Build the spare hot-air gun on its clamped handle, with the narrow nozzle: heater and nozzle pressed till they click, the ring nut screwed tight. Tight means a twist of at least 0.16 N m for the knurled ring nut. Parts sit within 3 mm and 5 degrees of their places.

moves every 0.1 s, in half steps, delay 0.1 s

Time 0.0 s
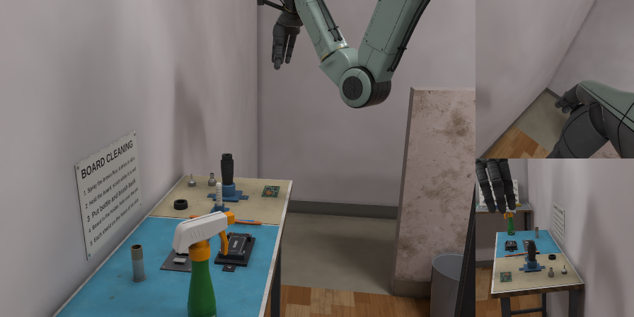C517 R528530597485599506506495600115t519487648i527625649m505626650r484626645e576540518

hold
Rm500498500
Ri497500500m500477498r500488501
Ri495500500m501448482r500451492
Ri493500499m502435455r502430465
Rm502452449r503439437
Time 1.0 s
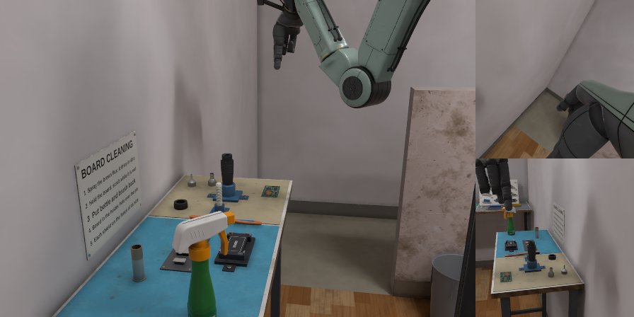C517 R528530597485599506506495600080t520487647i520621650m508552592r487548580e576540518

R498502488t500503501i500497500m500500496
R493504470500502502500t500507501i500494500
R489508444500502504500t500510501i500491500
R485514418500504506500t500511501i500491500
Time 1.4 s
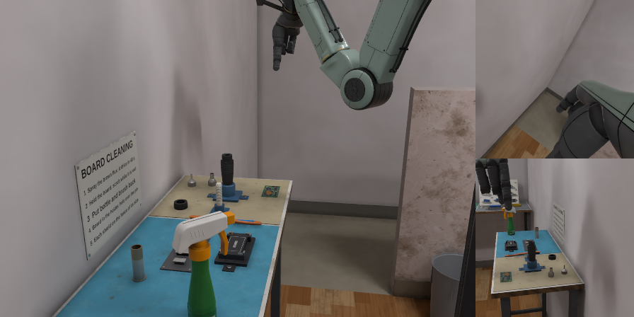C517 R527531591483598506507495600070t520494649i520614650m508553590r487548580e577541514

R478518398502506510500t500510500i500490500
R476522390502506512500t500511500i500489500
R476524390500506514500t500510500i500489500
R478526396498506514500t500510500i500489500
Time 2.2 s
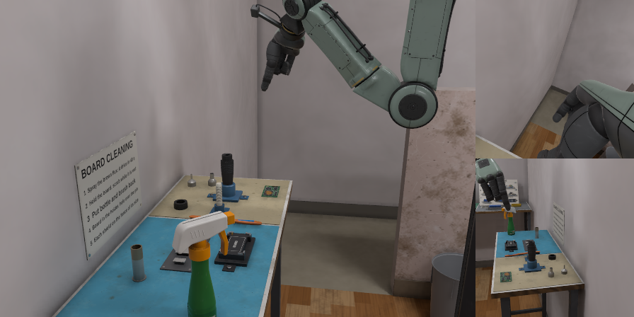C517 R516542544465593513520494598031t520519649i520586650m508552590r487548580e598546491

R476532412498506514500t500510500i500494500
R474536412498506514500t500510500
R474540412498506514500t500506498i501489498m500500499r500500499
R472542412500506514500t500500499i500498500m499500500
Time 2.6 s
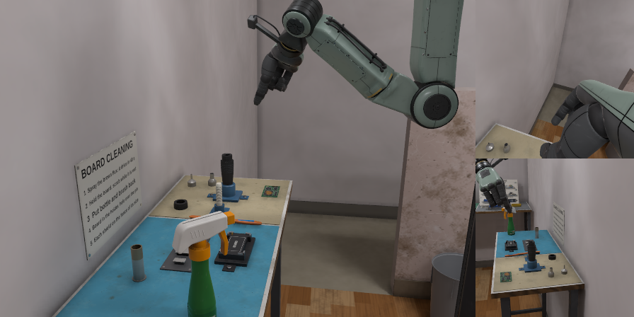C517 R511550525456588516526495597016t520530648i521578649m508552589r487548580e605546491

R470550409500508514500t500501500m500501500
R466562407498508514500t501507499i501495499m500500499r500500499
R462572411498506514500t500499501i500502500m501500500r500500501
R463580421498506514500t499500500r500500501
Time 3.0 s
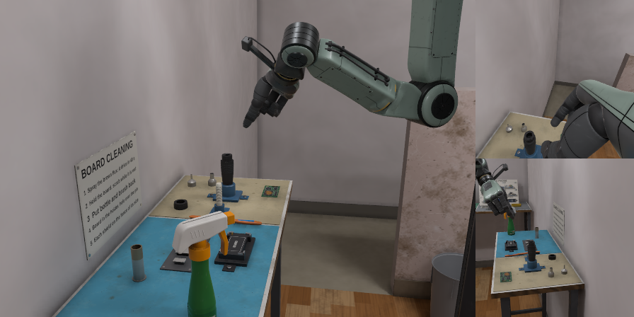C517 R503564505448583520532497595014t520532648i521578649m508552589r487548579e603546493

R465586439498504512500t499498501m500500501
R467586459498502508500
R476570480498502504500
R484546492
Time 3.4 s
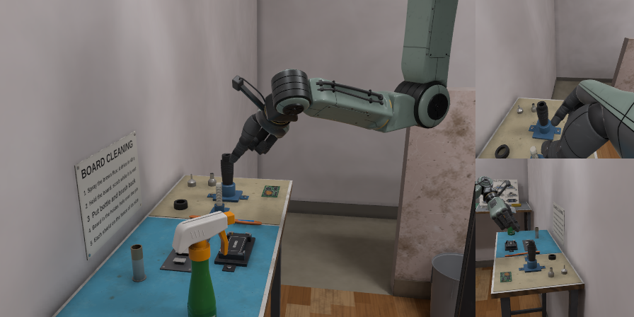C517 R497579498444580522535499594017t519531649i520581650m508553590r487548580e599546491

R492524498498500502500
hold
hold
R500500500
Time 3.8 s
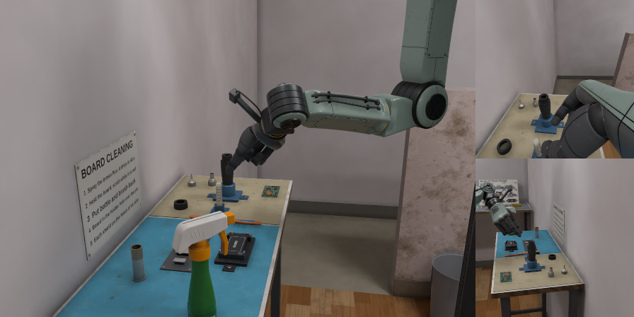C517 R496582497443579521535500594017t519531649i520581650m508553590r487548580e599546491

R498502500
R494512502
R490522506
R484536508
R478548510
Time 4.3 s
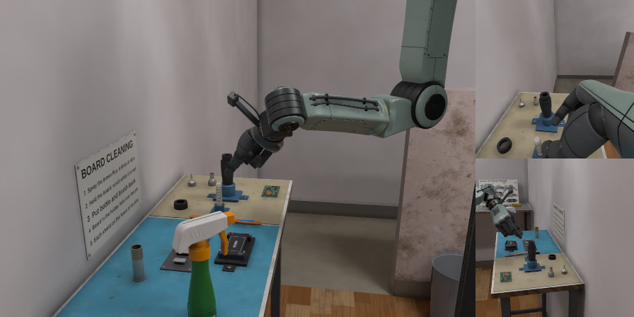C517 R494587498443579521535500594017t519531649i520581650m508553590r487548580e597546491

R472550513
R470546511
R478536508
R484524506
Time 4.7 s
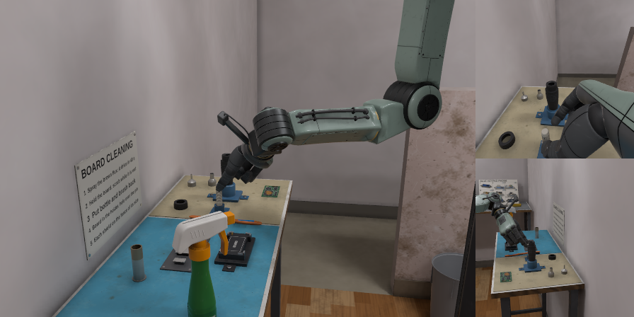C517 R488596501443579522535500594017t519531649i520581650m508553590r487548580e593546489

R492512504
hold
hold
Rt500503500i500499500
Rt500507500i500496500
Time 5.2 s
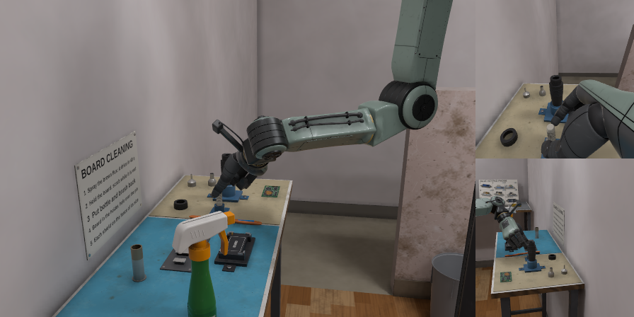C517 R487598501443579521535500594017t519531649i520581650m508553590r487548580e592546489

hold
Rt500505500i500495500
Rt500505500i500495500
Rt500505500i501495500
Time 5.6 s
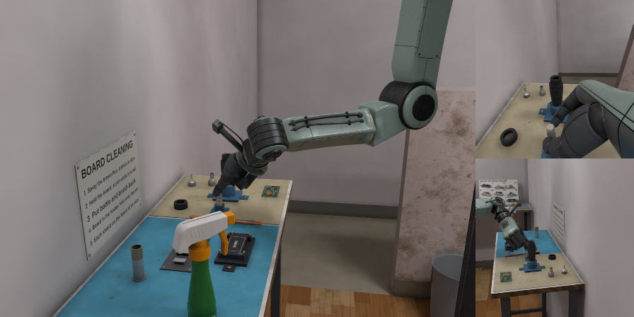C517 R487598501443579521535500594006t520539649i521576650m508553590r487548580e592546489

Rt500505500i501495500
Rt500505500i501495500
Rt500502499i500498499
Rt500505498i500495498m500500498r500500498
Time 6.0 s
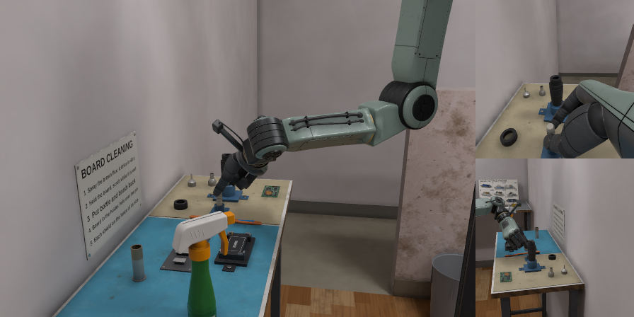C517 R487598501443579521535500594002t520542649i521572651m508553590r487548580e592546489

R500498500t500506498i500494498m500499496r500500496
R500486500t501507498i501494498
R500470500m500500496r500500496
R500450502m500500496r500500497
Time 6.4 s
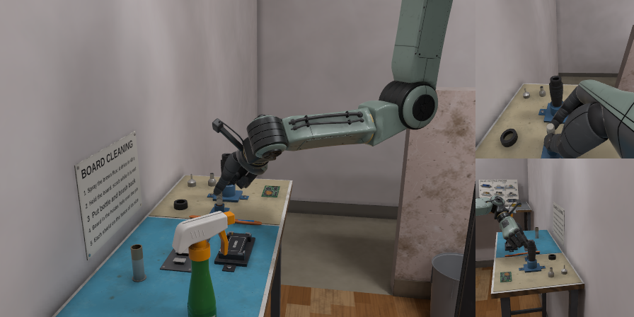C517 R487595501443579521535500594000t520542649i521572650m508552586r487548576e592546489

R502434508500504500500m500500496r500500497
R504420524500508500500m500500496r500500497
R505412542500510500500
R509416558500510500500m500500497r500501497
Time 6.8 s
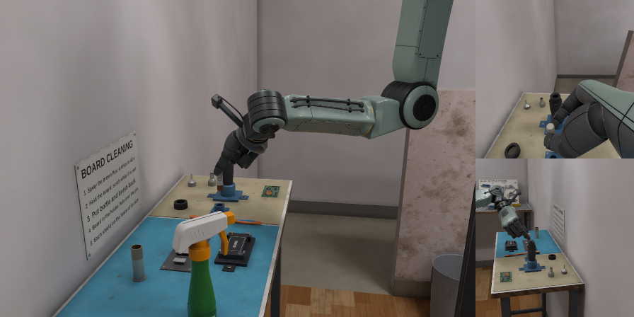C517 R488578506444580523539500592001t520542649i521572650m508552581r487549572e592546489

R513424568502512500500
R513440572502510500500m500501498
R511460568502508500500r499502499
R509486548502506500500
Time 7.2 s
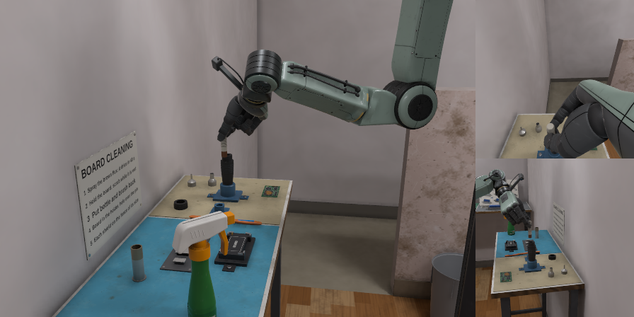C517 R491565522446580527545500589001t520543649i521572650m508553578r487550570e592546490

R506508526
R502516512
R500514504502502502500
R500508500
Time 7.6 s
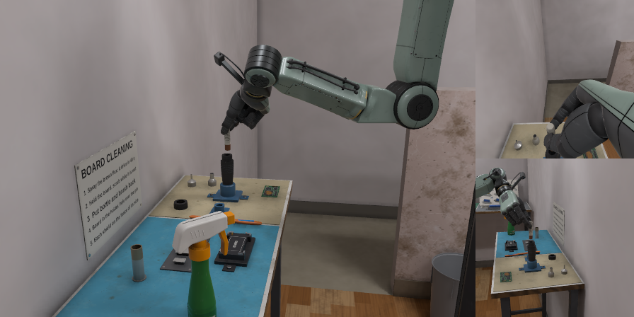C517 R491567526446580528546500589001t520543649i521572650m508553578r486551569e594546491

hold
hold
R498506498
R498514498
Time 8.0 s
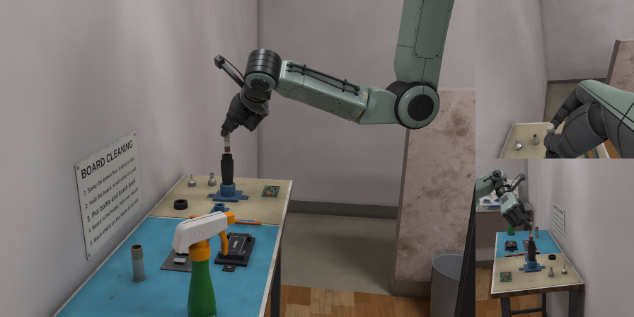C517 R491567525446579529547500588001t520543649i521572650m508553578r486551569e594546491

R500516498498500502500
R500512500
R500506500
hold
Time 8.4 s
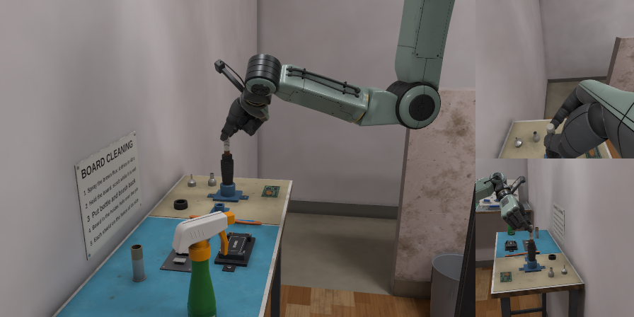C517 R491570525445579528547501588001t520542649i521572650m508553578r486551569e594546491

hold
hold
Rt502513496i502488497m500500501r500499501
R500502502t503523491i504478492
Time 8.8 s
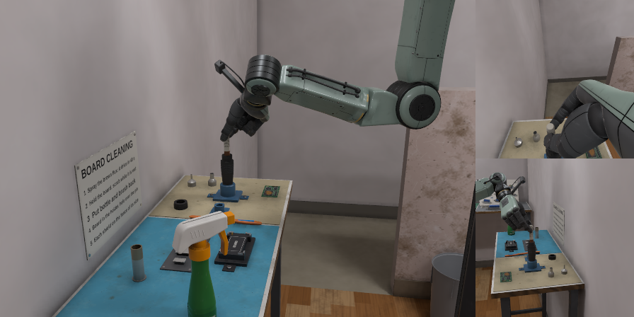C517 R491570525445579528547501588001t520543649i522572650m508553578r486551570e594546491

Rt504529488i505472488m500500499r501500500
R500504500r500501498
R500508500i504472488m500501498
R500512500m500501498
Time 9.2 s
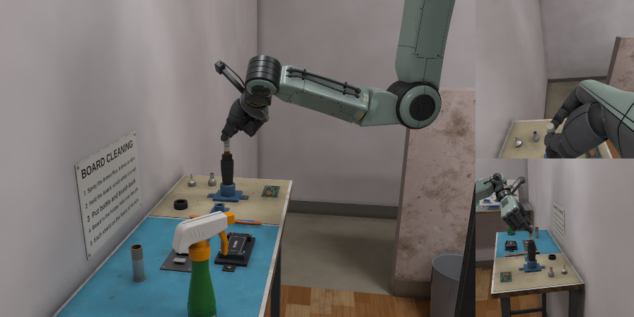C517 R491571525445579528547501588000t520544648i523571650m508554577r486551568e595546491

R500516500r500500499
R500518500
R498518500
R500520500
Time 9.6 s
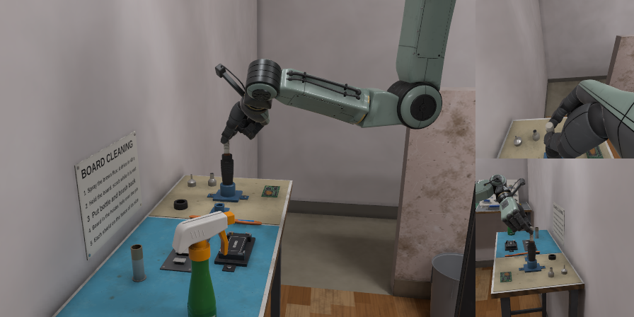C517 R491573525445578529547501588000t521545648i525571650m508554576r486551568e595546491

R500524502
R498526502
hold
hold
R498510502t501521492i501477491
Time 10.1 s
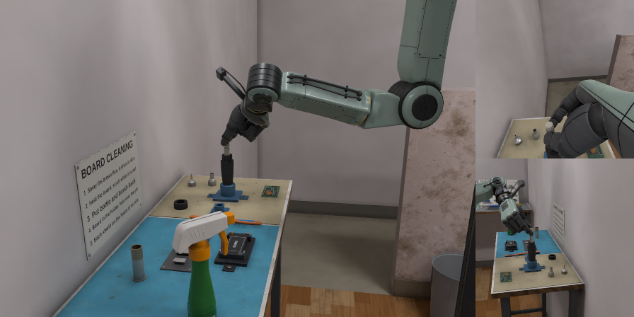C517 R491574525444578529547501588000t522545648i525571650m508554576r486551568e595546491

R500502502t500507498i499492498
R498500502t500499500i499500500
Ri499500500
R500502500i501501500
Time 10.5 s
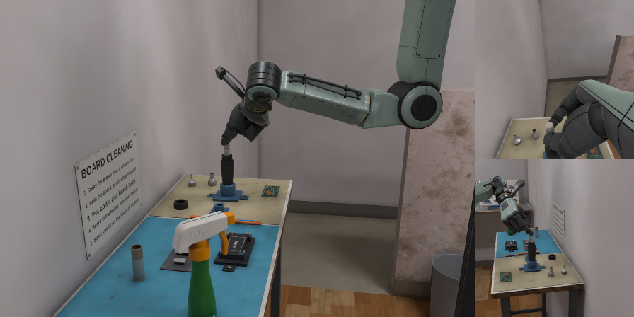C517 R491574525445579528547501588002t521543648i524573651m508554576r486551568e595546491

R502498500t501500500
R506484496t500498499i500503499
R510468488500498500500t500491500i499507499m500499504r500499503
R505456464500490500500t499487500i497512499m500498508r500498507
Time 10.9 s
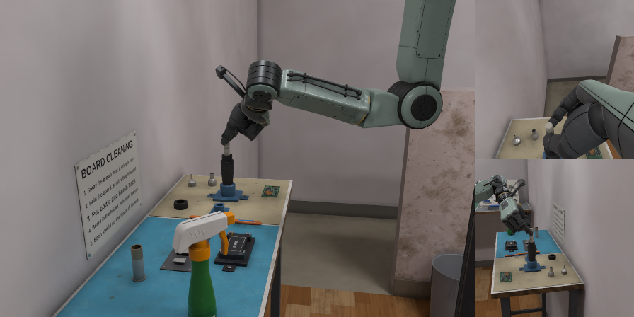C517 R492570524445579528546501589006t521540648i525577650m508554577r486551568e596546491

R497456436500482500500t498488501i495510500m500498509r501497508
R482476412500474500500i496504500m500499508r500498508
R468496399500466502500m500500506
R462510393500458502500r500500503
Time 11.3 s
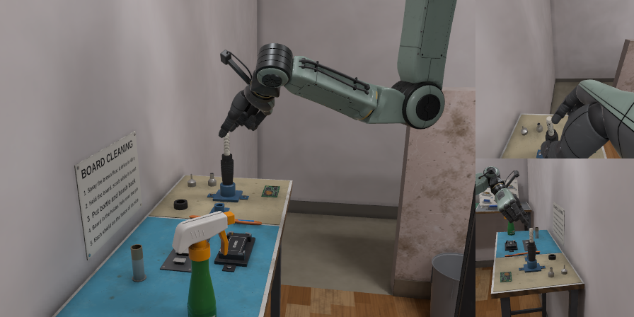C517 R489564505441578517529501596021t520528649i520585650m508552587r486548578e596546490

R460518395500454502500r500500502
R460522397498452502500
R460524399498450502500
R458528399498448504500
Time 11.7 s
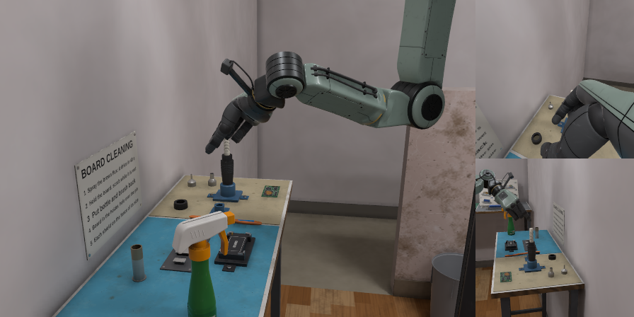C517 R481568484437578499499500600021t519528649i520585650m508552589r486548580e597546490

R458532399496448504500
R458534401496448502500
R456536401498450502500
R454540401498454504500
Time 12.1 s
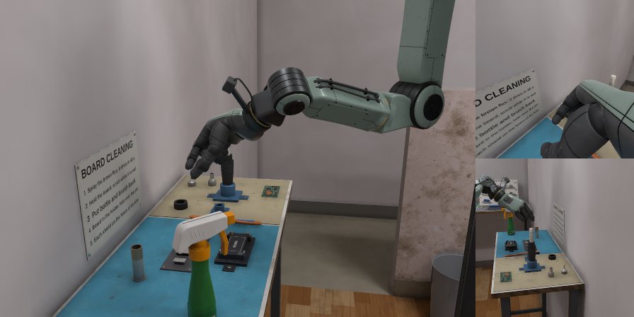C517 R472575461441577475461501592021t519528649i520585650m508552589r486548580e595546489

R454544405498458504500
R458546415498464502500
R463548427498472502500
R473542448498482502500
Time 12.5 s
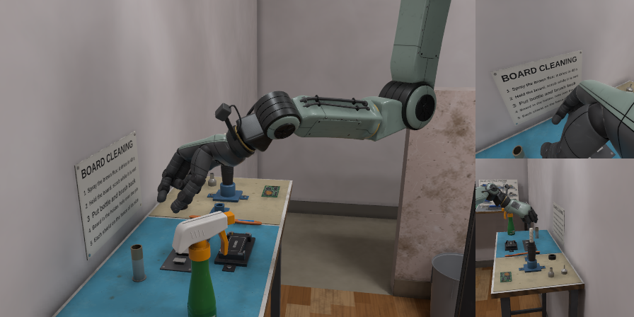C517 R462586438450576458435500576021t519528649i520585650m508552589r486548580e587545485

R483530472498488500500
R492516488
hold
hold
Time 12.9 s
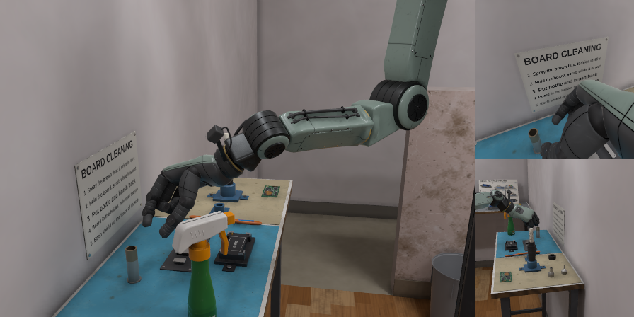C517 R460590434453576455431500572021t519528649i520585650m508552589r486548580e585545483

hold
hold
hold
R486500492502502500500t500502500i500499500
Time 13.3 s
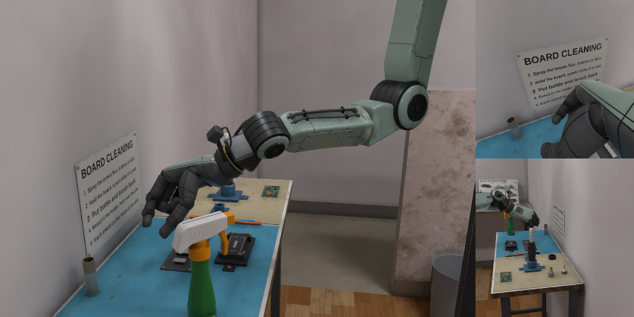C517 R460590434453575454431501572021t519528649i520585650m508552589r486548580e585545483

R470502481504504498500t500503500i499498500
R453502469506510492500t501512498i501490498m500500498r500501498
R439504459508514490500t500501500i500498500m499500501r500501500
R435504455510514488500t501506499i501494499m499500500r500500499
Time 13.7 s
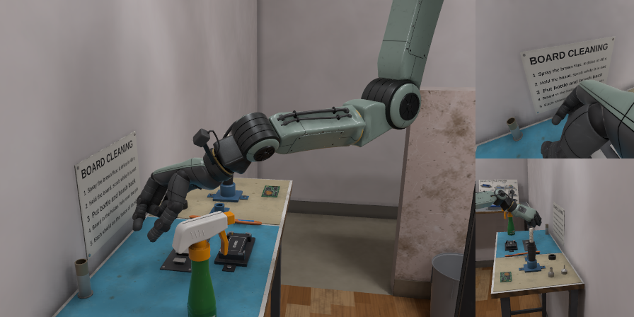C517 R450591428453579461436500577011t520536648i521579649m508552588r486549579e572541475

R437506459510514488500t499494501i499504501m500500502r500500501
R447510465508512492500
R457518471506508494500i499503501r500500501
R470524481502504496500t500498500
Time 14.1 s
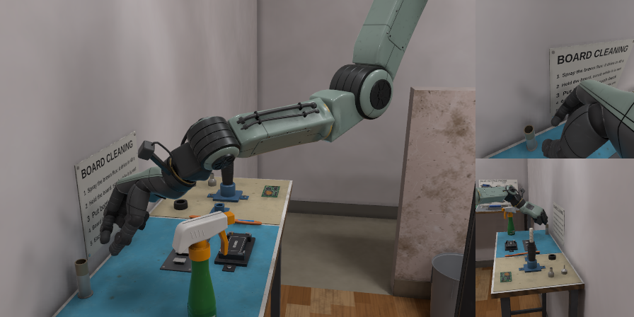C517 R439594421455584469443500582017t519531649i520582650m508552590r486549579e554531461

R478528486
R484530490
R488526492
R494516494
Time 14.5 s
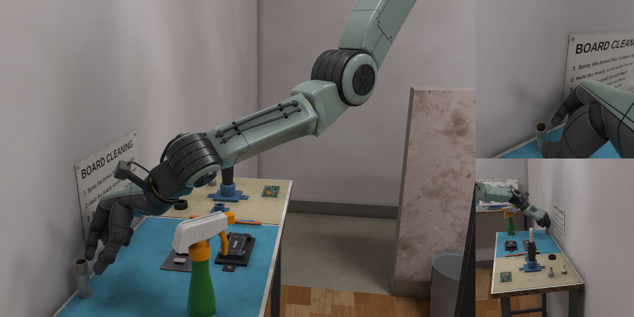C517 R434600418456585470444500583018t519530648i520582650m508552590r486549580e547525457

R498504498
hold
hold
R496500498500502502500t500501500i500498500
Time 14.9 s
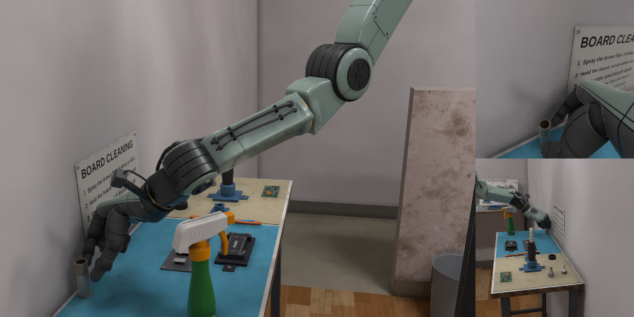C517 R434601418456585470444500583018t519530648i520582650m508552590r486549580e546524456

R492500494498504502500
R490500490498504502500t501507499i501492498m500500499r500500499
R490500492498504504500t500501500i500498500m500501500r501500500
Rt500502500i500497500r501500500
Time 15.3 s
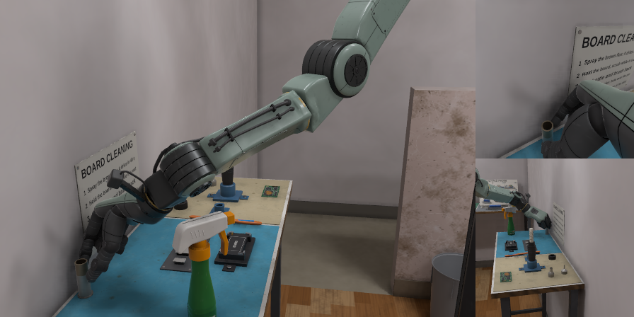C517 R432601416454584470446500584012t520533648i521578649m508552589r486549579e543520453

Rt500508498i501492498m500500498r500500498
R502500500t500499500i500499500m499500500r499500500
Rt500498501i500503501
Ri499506501m500500501
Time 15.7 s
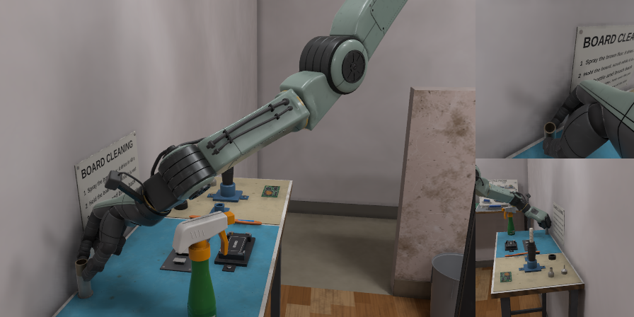C517 R431601416453583470446500584011t520534648i521576650m508553589r486549579e542520453

Rt500500501i500500501r500500501
Rt500505500i500495500
Rt500507500
Rt500506500i501493500
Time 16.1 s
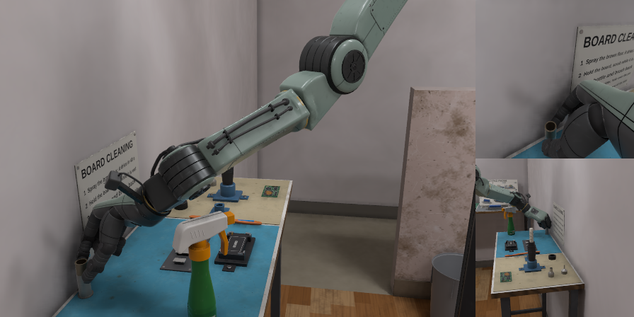C517 R431601416453583470446500584008t520537649i521575650m508553589r486549580e542520453

Rt500501500i500498500
Rt500503498i501494498m500500499r500500499
R502498502t500506498i501493497m500500496r500500496
R506482504500502500500t501507498
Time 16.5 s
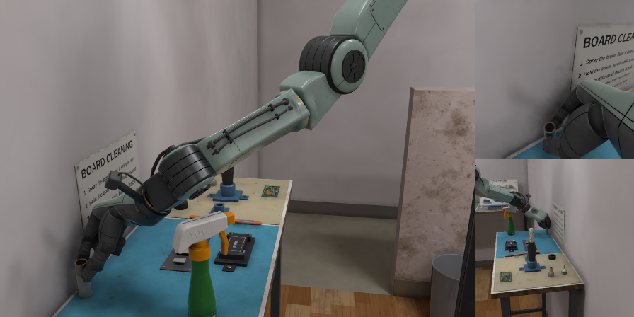C517 R432601416453583470446500584007t519537649i521572650m508553588r486549579e543521453

R512466508t501508498i501494498m500500496r500500496
R520462524500504500500m500500496r500500497
R527466542500508500500m500500496r500500497
R529468547500508500500m500500496r500501497
